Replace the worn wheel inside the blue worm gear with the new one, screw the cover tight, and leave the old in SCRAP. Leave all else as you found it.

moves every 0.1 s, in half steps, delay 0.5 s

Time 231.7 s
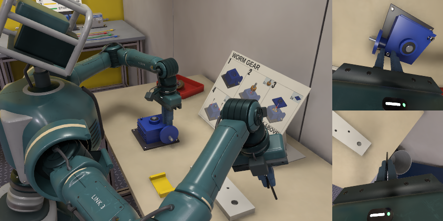C528 R555621397539590518591465478004e492597330 L495647509500600500435500576018e441598561

L500502502502378500500
L500502502502378500500e498490500
L500502502502378500500
L500502500501376498500
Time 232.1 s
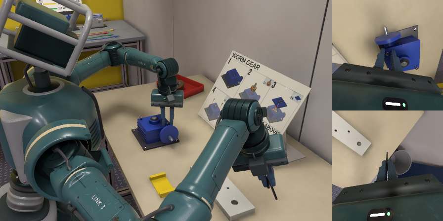C528 R555621397539590518591465478004e492597330 L495647509500600500400500497018e440597561

L500502500500378498500
L500502500500378500500e500488498
L500502500502378500500
L502502500502380500500
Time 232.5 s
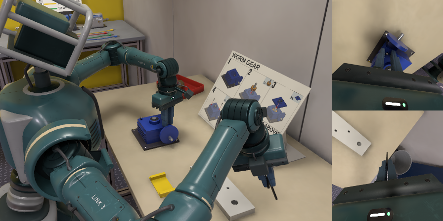C528 R555621397539590518591465478004e492597330 L495647509500600500431500427018e440596561

L500502502500378500500
L500502502500378500500
L500502502502386500483
L500502502502428500500e500490498
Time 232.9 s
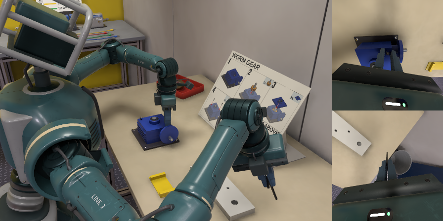C528 R555621397539590518591465478004e492597330 L494647510500600500526500403018e440594561

L500502500500474500500
L500502500
L500502500500508500500
L500502500500550500500
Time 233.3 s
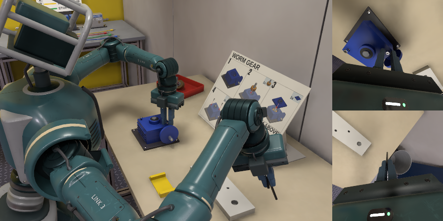C528 R555621397539590518591465478004e492597330 L495647510500600500591500459018e440593561

L500502500498596500500
L500502500499620502500
L500502500500624502500
L500502500500624500500e502504500
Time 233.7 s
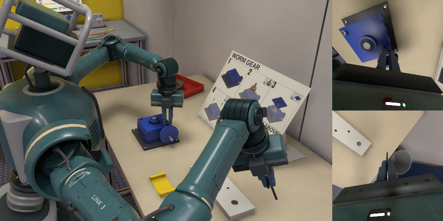C528 R555621397539590518591465478004e492597330 L495647510500600500600500491009e440591561

L500502500498624500500
L500502500498624500500
L500504498498622500500
L500504498498622500500
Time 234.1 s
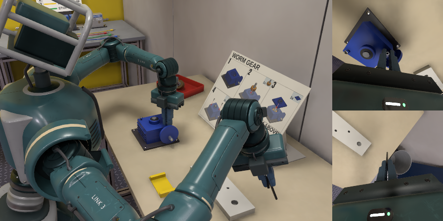C528 R555621397539590518591465478004e492597330 L495647510500600500579500438009e440593561

L500504498499624502500
L500504498499622502500e502504500
L500504498499624502500
L500504498498622500500
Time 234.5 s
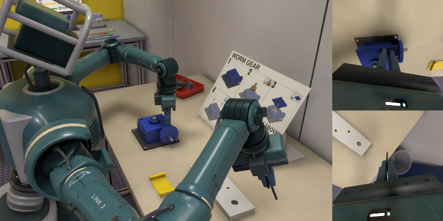C528 R555621397540590518591464478004e492597330 L495647510500600500500500400009e440594561

L500504498498624500500
L500504498499624502500
L500504498499622502500
L500504498499622502500e500500500
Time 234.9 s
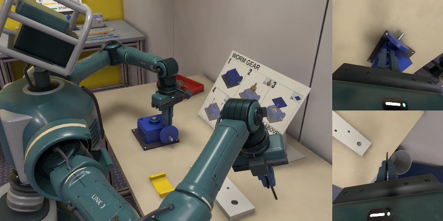C528 R555621397539590518591465478004e492597330 L495647510500600500422500437009e440596561

L500504498499622502500
L500504498499624502500
L500504498499624502500
L500504498498624500500
